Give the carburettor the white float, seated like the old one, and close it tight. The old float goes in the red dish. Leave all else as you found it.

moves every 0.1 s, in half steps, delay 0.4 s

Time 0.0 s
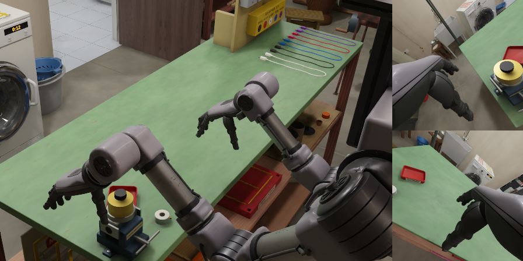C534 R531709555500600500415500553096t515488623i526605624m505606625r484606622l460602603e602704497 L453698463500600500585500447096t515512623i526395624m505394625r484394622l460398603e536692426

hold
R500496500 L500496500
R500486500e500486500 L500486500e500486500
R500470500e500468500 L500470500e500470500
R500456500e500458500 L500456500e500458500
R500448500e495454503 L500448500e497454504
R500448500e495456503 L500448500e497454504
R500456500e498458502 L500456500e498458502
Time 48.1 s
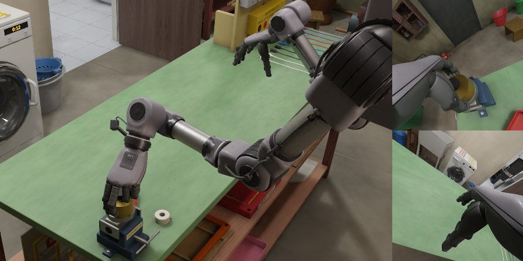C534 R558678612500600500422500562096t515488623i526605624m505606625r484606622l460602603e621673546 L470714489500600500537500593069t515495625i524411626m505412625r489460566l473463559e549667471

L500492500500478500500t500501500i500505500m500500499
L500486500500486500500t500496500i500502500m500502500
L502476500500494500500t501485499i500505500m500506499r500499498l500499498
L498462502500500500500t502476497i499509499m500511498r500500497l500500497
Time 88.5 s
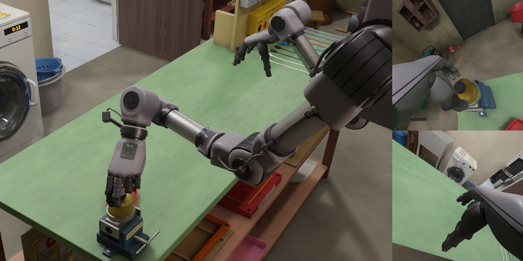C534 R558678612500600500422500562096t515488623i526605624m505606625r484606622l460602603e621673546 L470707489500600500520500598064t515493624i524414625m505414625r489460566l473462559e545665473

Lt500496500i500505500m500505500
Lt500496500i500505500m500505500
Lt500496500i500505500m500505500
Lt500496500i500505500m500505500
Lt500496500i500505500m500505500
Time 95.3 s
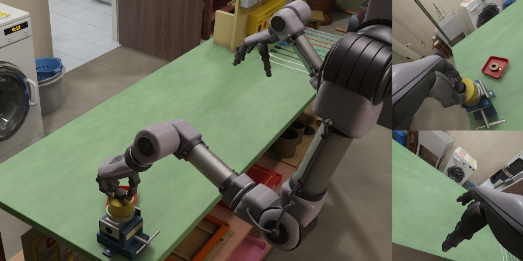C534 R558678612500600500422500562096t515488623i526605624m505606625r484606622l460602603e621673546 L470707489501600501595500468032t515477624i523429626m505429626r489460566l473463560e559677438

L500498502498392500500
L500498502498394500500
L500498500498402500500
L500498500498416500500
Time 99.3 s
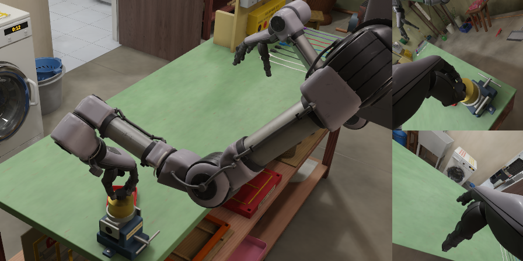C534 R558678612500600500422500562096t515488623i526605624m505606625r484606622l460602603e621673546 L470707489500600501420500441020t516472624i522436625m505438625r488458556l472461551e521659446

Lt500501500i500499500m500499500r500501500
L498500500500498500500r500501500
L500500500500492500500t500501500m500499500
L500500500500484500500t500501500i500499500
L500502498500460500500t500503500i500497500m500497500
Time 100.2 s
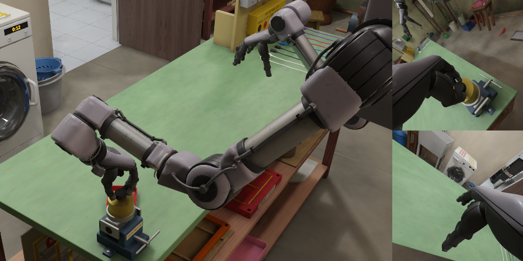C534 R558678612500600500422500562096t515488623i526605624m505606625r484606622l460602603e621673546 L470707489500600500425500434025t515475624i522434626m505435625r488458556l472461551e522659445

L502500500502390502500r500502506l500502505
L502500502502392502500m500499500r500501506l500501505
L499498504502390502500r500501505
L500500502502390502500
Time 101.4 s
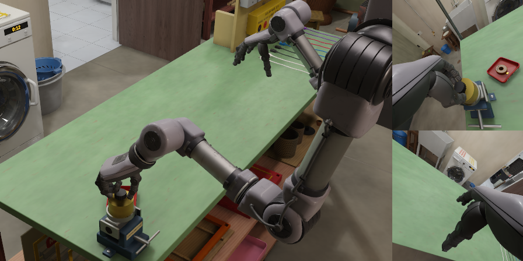C534 R558678612500600500422500562096t515488623i526605624m505606625r484606622l460602603e621673546 L470707489501600501599500487032t515477624i523430626m505430625r489460566l473462559e562677443

L500498502498394500500
L500498500496402499500
L500498500496416499500
L500498500498448500500
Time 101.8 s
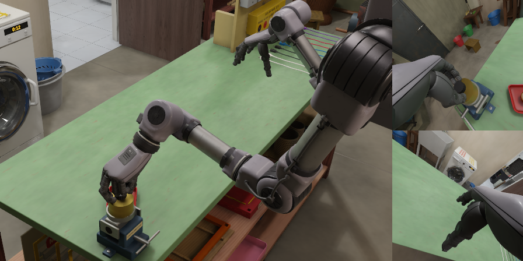C534 R558678612500600500422500563096t515488623i526605624m505606625r484606622l460602603e621673546 L470707489500600501578499563032t515477624i523430626m505430625r489460566l473462559e560674462

hold
hold
hold
Lt500499500i500503499m500501500
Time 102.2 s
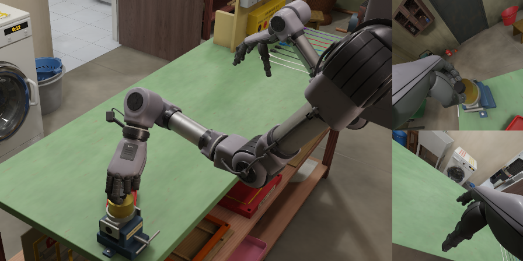C534 R558678612500600500422500563096t515488623i526605624m505606625r484606622l460602603e621673546 L469707489499600500524500597032t515477624i523430626m505430625r489460566l473462559e547666472

Lt500496500i499506499m500505500
L500500500500504500500t500496500
L500500500500506500500t500496500i500504500m500505500
L502500500500512500500t500501500i500499500m500505500
L500500500500522500500m500502500
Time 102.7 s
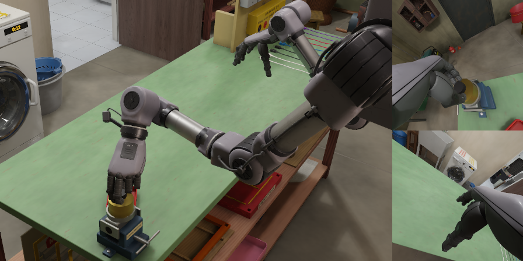C534 R558678612500600500422500562096t515488623i526605624m505606625r484606622l460602603e621673546 L470707489500600500520500598032t515477624i523430625m505430625r489460566l473462559e545665473

L500500500500546500500t500493499i500503500m500502499r500500499
L500502500500570500500t501486497i499506499m500505498r500500497l500500497
L502502500500588500500t500491498i500504499m500503498
L500500500500600500500t500491498i500505499m500504498r500500497
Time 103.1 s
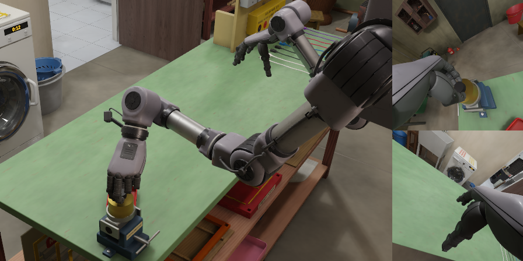C534 R558678612500600500422500562096t515488623i526605624m505606625r484606622l460602603e621673546 L470707489500600500525500597024t515474624i522434625m505435625r489460566l473462559e546666472

L500500500500608500500t500489497i500506498m500505498r500500497l500500498
L500500498500610500500t501487497i499507498m500507498l500500498
L500500498500608500500t501485496i499508498m500507497r500500497l500500498
L500500500502606500500t501483495i499509498m500508497r500499497l500499498
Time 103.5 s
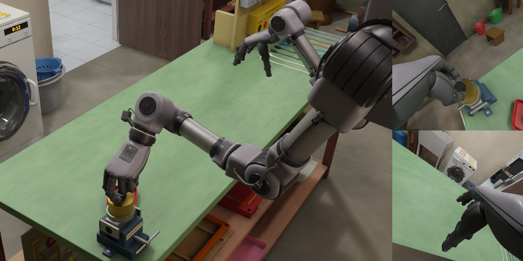C534 R558678612500600500422500562096t515488623i526605624m505606625r484606622l460602603e621672546 L470707489500600500566500575022t516472624i522434625m505436625r489460564l473462557e556671467

L498502500502608500500l500499498
L498500500500608500500i499509497r500499498l500499498
L500500500500608498500t501482495r500499498l500499498
L500502500500608498500
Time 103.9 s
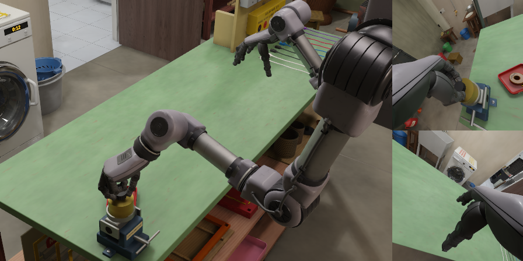C534 R558678612500600500422500562096t515488623i526605624m505606625r484606622l460602603e621672546 L470707489500600499600500506021t516472624i522435625m505436625r489460560l473462555e564677452

L498500500500608498500
L498500500501610496500r500499499l500499499
L498500500501608496500
L498500500501608496500
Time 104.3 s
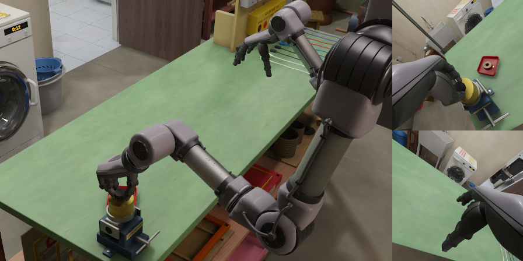C534 R558678612500600500422500562096t515488623i526605624m505606625r484606622l460602603e621672546 L470707489499600499574500433021t515472624i522435625m505436625r488459557l473461552e555676432

L498500500501606496500
L500500500500606498500
L500500500500598498500
L500500500498582498500
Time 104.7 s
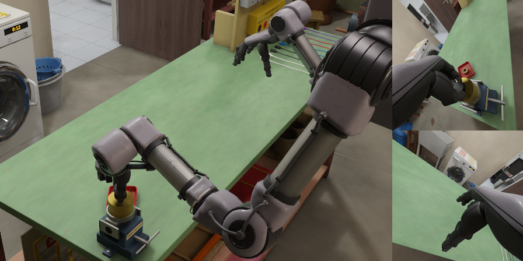C534 R558678611500600500422500562096t515488623i526605624m505606625r484606622l460602603e621673546 L470707489499600499504499400021t515472624i522435625m505437625r488458556l472460551e537669425

L500500500498550498500
L502500500498520498500
hold
hold
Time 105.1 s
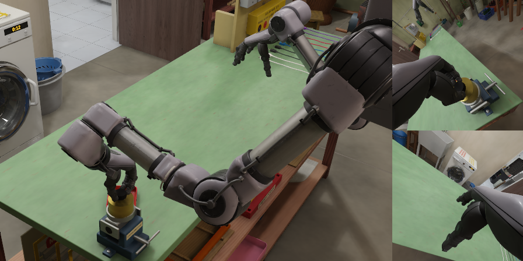C534 R558678611500600500422500562096t515488623i526605624m505606625r484606622l460602603e621673546 L470707489498600500441499419021t516471624i522435625m505436625r488457556l472460551e524662439

L500500500t500489497i500506499m500505499
Lt500496499i500502499m500502499
L500500500500498500500t500501500i500499500m500500499
L500500500500496500500m500499500
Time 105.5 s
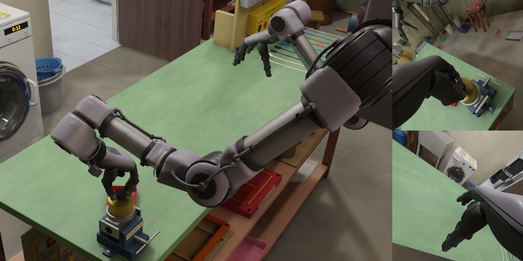C534 R558678612500600500422500562096t515488623i526605624m505606625r484606622l460602603e621673546 L470707489499600500419500441021t516471624i522435625m505436625r488457556l472460551e521659446

L500500500500494500500i500499500m500499500
L500500500500484500500t500501500i500499500m500499500
L500500500500458500500t500503500i500497500m500497500
L500502498500432500500t500503500
L500502498500412500500i500499500m500497500r500500501l500500501
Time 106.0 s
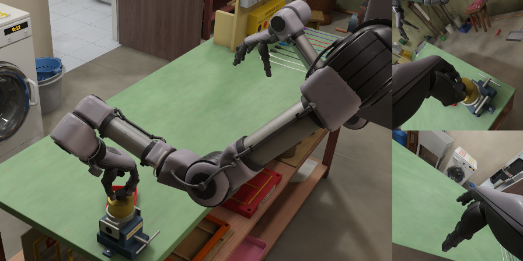C534 R558678612500600500422500562096t515488623i526605624m505606625r484606622l460602603e621673546 L470707489499600500420500440024t516473624i522433625m505435625r488457556l472460551e521659446

L500500500500398500500m500498500r500501505l500501504
L502500500502390500500i500499500m500498500r500503506
L502500500502390500500i500499500r500502507l500501504
L502500500502390500500r500501505l500501504
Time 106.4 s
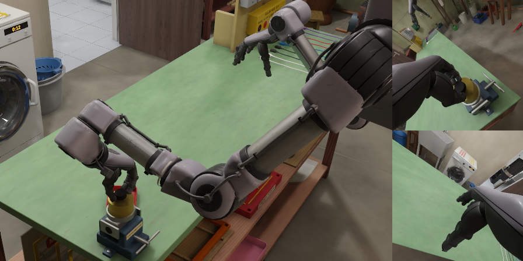C534 R558678612500600500422500562096t515488623i526605624m505606625r484606622l460602603e621672546 L469707489499600499441499419029t515476624i522431625m505432625r488457556l472460551e525662438

L500500502502390502500r500500504l500501504
L500500502502390502500l500501503
L502500500500390502500l500501502
L500500500498390502500
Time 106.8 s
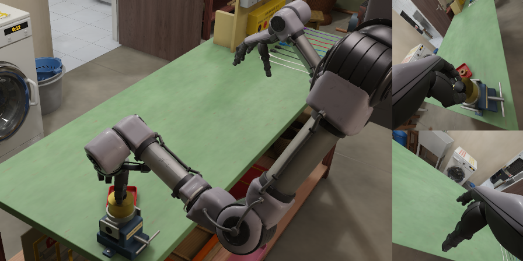C534 R558678611500600500422500562096t515488623i526605624m505606625r484606622l460602603e621672546 L470707489501600499514499401031t515477624i523430625m505430625r489460562l473461555e539669424

L500500500498390502500
L500500502498390502500
L502500502498390502500
L502498502498392502500
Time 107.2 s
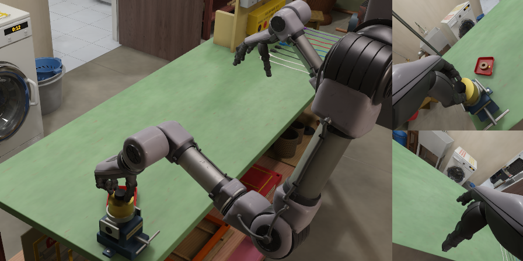C534 R558678612500600500422500562096t515488623i526605624m505606625r484606622l460602603e621673546 L470707489501600501581500441032t515477624i523430625m505430625r489460566l473462559e556676433

L500498502498388502500
L498500502496390499500
L500498502498392500500
L500498500498402500500
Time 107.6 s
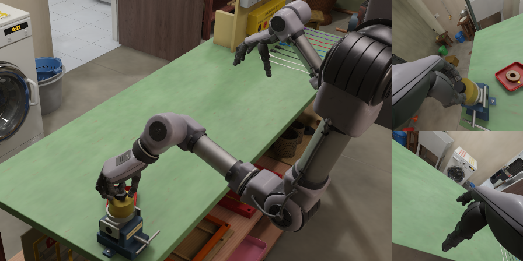C534 R558678612500600500422500563096t515488623i526605624m505606625r484606622l460602603e621673546 L470708489501600501599499516032t515477624i523430625m505430625r489460566l473463559e563676453

L500498500498416500500
L500498498496450499500
hold
L502500500500498498500
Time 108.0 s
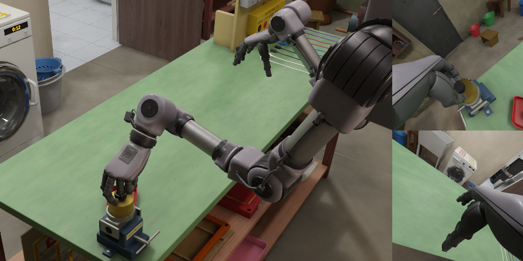C534 R558678612500600500422500563096t515488623i526605624m505606625r484606622l460602603e621673546 L470708489500600501564499577032t515477624i523430625m505430625r489460566l473463559e554670468

hold
hold
Lt499498500m500501500
L500500500500502500500t499495500i500504500m500505500
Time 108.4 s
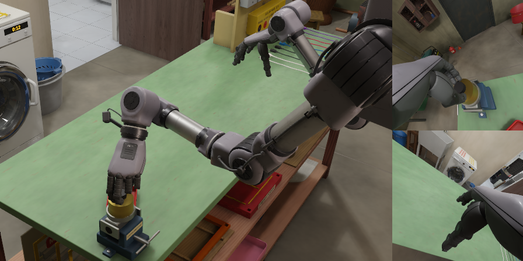C534 R558678612500600500422500562096t515488623i526605624m505606625r484606622l460602603e621673546 L470707489499600499520501598032t515477624i523430625m505430625r489460566l473463559e545665473

L500500500500504500500
L500500500500506500500t500495500i500504500m500505500
L500500500500512500500t500501500i500504500m500505500
L500500500500522500500i500504500m500499500
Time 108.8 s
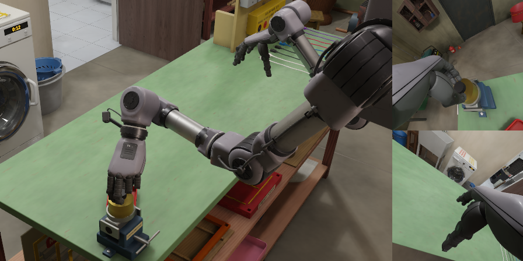C534 R558678612500600500422500562096t515488623i526605624m505606625r484606622l460602603e621673546 L470707489500600500520500598031t515476624i523430625m505430625r489460566l473463559e545665473

L500502500500546500500t501492498i500502499m500503498
L502502500500570500500t502476493i499508498m500509496r500500498l500499498
L502502498500590500500t504464486i499515495m500516493r500500497l500500497
L500500498500602500500t504462483i499518494m500518492
